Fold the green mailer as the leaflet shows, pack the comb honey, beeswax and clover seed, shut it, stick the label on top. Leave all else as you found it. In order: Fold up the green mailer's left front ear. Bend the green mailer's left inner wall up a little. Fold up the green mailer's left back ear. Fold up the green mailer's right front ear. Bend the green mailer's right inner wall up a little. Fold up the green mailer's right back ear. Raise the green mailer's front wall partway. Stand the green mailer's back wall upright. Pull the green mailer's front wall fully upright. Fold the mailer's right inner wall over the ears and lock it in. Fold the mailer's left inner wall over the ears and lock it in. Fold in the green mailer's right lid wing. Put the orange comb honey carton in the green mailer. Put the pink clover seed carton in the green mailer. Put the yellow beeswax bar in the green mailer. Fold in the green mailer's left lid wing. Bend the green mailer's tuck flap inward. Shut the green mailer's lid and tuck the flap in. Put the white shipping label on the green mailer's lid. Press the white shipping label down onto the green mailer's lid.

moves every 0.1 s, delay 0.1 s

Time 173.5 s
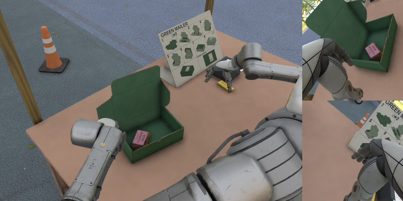C542 R580700503500600499430500571104t509490633i525610636m506612635r489614632e682658457 L465691406496599510476509403038t512487634i516411636m507453580r489456571e462629291

R528500547501507500500
R527501546501507500500
R525504543500507500500
R520513533500505500500
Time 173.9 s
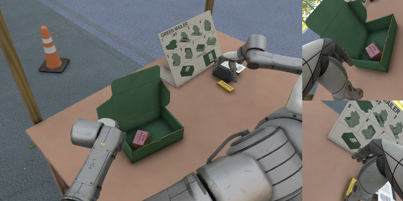C542 R592701523500600499438500578104t509490633i525610636m506612635r489614632e685653460 L465691406496599510476509403038t512487634i516411636m507453580r489456571e462629291

R514524522501504500500
R507534511
R502538503
R500527498
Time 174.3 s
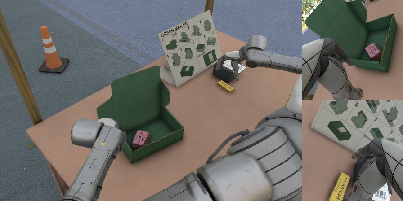C542 R598710534499600499443501582104t509490633i525610636m506612635r489614632e683655460 L465691406496599510476509403038t512487634i516411636m507453580r489456571e462629291

hold
hold
hold
hold
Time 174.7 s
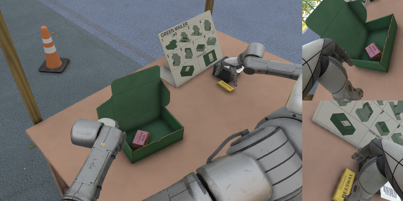C542 R598717534500600500443500582104t509490633i525610636m506612635r489614632e681658458 L465691406496599510476509403038t512487634i516411636m507453580r489456571e462629291

hold
R499499499
hold
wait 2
R500515500
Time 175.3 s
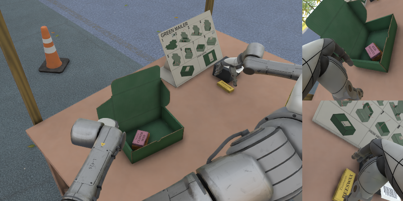C542 R597717534500600500443500582104t509490633i525610636m506612635r489614632e681658458 L465691406496599510476509403038t512487634i516411636m507453580r489456571e462629291

R500531501500500499500t501504501i500501500m500498500r500498500
R500534500t501508501i500497500m500495500r500495500
R500525499
R500513499i500496500m500495500r500496500
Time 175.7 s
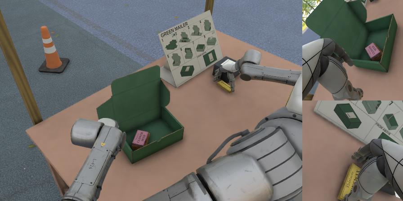C542 R597728534501600499443501582097t510496634i525608636m506609635r489610632e677662456 L465691406496599510476509403038t512487634i516411636m507453580r489456571e462629291

R501504499t501504500i500496500m500495500r500496500
Rt501504500i500496500m500495500r500496500
Rt501504500i500496500m500495500r500496500
R500499499t500499500i500497500m501500500r500496500
